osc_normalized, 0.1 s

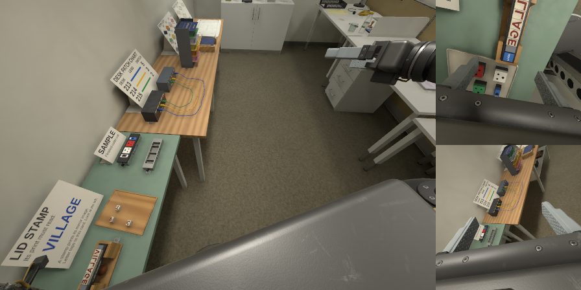R 419 -454 639, 91 18 -36, 4 -93 -37, 110. L 203 430 171, 0 0 -100, -39 -92 0, 98. Camera 120 -24 843, 57 -19 -80, -32 -95 0

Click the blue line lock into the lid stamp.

[0.000, 0.000, 0.000, 0.000, 0.000, 0.000, -1.00, 0.000, 0.000, 0.070, 0.000, 0.000, 0.000, -0.99]
